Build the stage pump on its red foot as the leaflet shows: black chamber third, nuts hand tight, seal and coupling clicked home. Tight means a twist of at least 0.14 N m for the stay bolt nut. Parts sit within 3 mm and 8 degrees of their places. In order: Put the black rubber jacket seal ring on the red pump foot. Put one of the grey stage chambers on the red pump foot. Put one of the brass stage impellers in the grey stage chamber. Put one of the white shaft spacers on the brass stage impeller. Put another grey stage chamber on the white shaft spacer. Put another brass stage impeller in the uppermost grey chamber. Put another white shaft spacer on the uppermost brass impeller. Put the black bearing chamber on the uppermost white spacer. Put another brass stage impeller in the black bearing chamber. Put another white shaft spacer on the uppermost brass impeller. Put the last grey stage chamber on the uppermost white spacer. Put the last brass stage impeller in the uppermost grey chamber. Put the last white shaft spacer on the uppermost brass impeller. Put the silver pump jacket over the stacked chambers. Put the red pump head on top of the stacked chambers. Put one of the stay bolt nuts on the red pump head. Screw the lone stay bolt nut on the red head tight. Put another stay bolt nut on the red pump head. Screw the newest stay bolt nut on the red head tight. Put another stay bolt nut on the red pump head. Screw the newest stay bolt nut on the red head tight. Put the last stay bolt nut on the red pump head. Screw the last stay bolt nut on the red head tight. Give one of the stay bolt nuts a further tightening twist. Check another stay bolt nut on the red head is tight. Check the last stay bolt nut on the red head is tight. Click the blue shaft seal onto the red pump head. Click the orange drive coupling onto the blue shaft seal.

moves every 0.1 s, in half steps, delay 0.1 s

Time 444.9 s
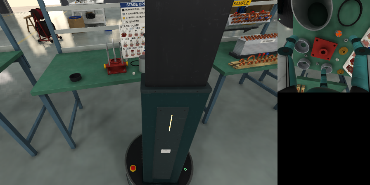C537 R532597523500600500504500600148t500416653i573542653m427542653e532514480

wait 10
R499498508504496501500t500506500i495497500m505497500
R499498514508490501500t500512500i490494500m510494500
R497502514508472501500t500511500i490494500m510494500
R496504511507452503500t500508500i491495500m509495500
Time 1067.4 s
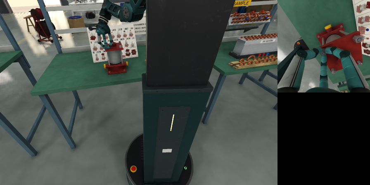C537 R442581500501600503568497573012t500486653i512507652m488507653e494523458

R500498502500548500500
R500498502502576500500
R500498502502590500500t500516491i482490488m520488487
R500498500500576500500t500518490i480489487m522487485
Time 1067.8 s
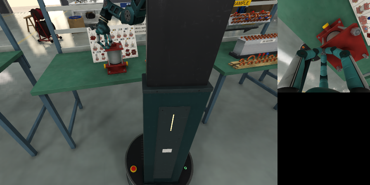C537 R442581500502600503587497549012t500486653i512507652m488507652e496527455

R500498500500538500500t500520489i478487485m524486483
hold
Rt500519489
hold
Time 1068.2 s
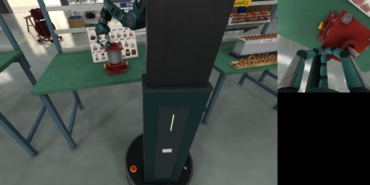C537 R442581500503600502598497518012t500486652i512507652m488507652e498531451

Rt500510495i488493493m513492493
R500498500500498500500t500500501i499500500m501500500
R500498500500496500500t500499500i501500500m499500500
R500500500500496500500t500499500i501501500m499501500
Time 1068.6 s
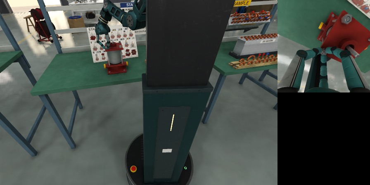C537 R442581500503600502598497520014t500485653i513508653m486508653e498531451

R500500500500486500500t500499499i501501499m499501499
R502500500500472500500t500498499i502501499m498501499
R502500500500472500500t500494499i505503500m495503499
R500500500500484500500m496502500
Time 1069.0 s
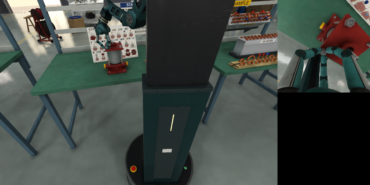C537 R442581500502600503594497533019t500482652i515509652m484509652e498530452

hold
hold
hold
hold
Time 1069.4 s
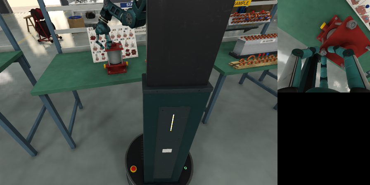C537 R442581500502600503593497537027t500478652i519511652m481511652e497529453

hold
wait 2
R500498500
R500486500
R500472500
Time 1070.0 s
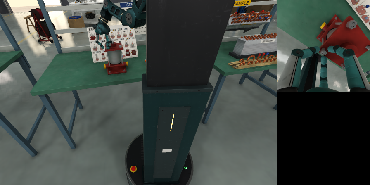C537 R442580500502600503593497537028t500478652i519511652m481511652e497529453

R502462500
R502462500
R500476500
hold
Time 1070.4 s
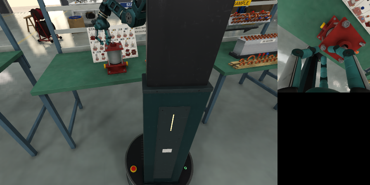C537 R442573500502600503593497537028t500478652i519511652m481511652e497528453

hold
R500500500
R502498500m499501500
R506488503504494503500
R513476505509486504500
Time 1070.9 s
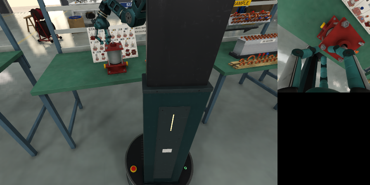C537 R442572500502600503593497537028t500478652i519511652m481511652e497528454

R532468512523470508500
R554468518537454511500
R569478523547442511500
R576488527553436508500
